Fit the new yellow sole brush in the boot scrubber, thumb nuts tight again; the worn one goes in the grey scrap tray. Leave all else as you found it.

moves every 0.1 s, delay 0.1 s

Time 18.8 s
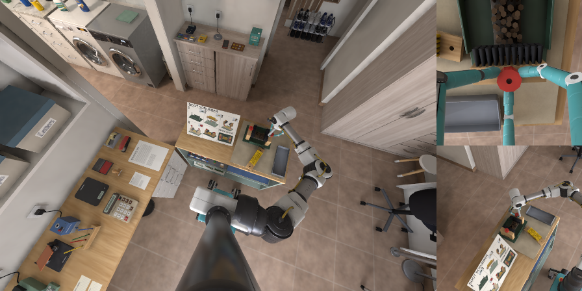C569 R610769378500600501572499569029t500479698i518511699m481510699e626687287

R499498500500420499500
R499498500499420499500e501490503
R499498500499420499500m528487489
R499497500499420499500
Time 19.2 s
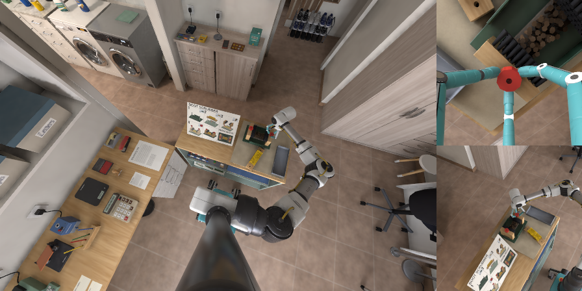C569 R610769378500600501497499600029t500479698i518511699m481510699e626684288

R499498500499420500500
R499498500500420500500e501491503
R498498500500420500500
R498498500500420499500
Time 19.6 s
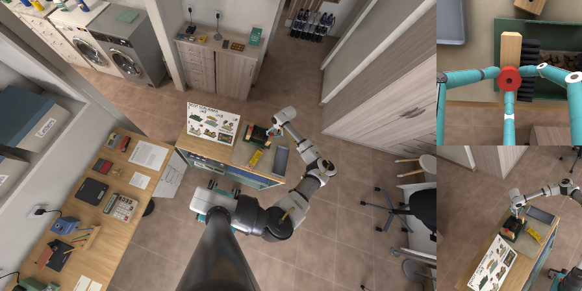C569 R610769378500600500424500565029t500479698i518510699m482511699e627682289

R498498500500420499500
R498498500500420499500e501492501
R498498500500420499500
R498498499500420499500
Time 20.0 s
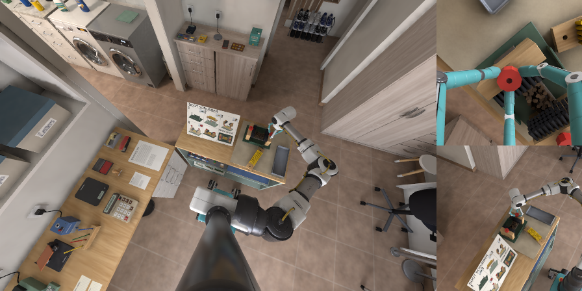C569 R610769378500600500401500488029t500479698i518510699m482511699e627679289

R498498500500420499500
R498498500500420499500e500493503
R498498500500420499500
R498498499500433499500
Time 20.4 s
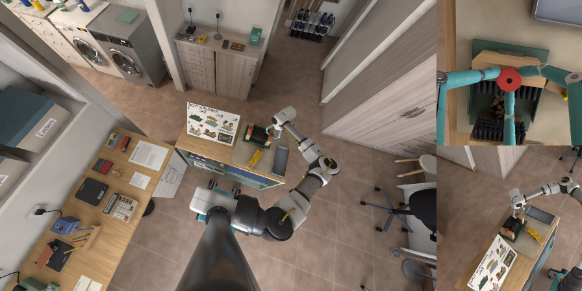C569 R610769378500600500443501418029t500479698i518510699m482511699e627677289

R498498499500455500500
hold
hold
hold
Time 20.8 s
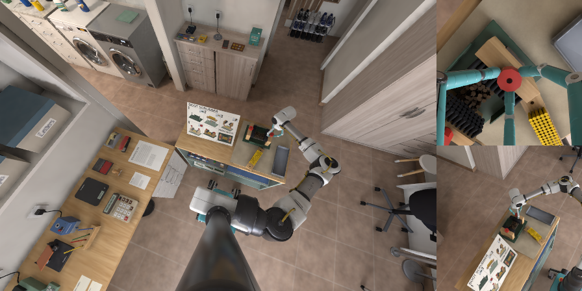C569 R610769378500600500496500400029t500479698i518510699m482511699e627676290

hold
hold
Rt500510497i486492495m514493495
R498498499500501499500t500501500i500500501m500500501
Rt500499500i501500500m499500500
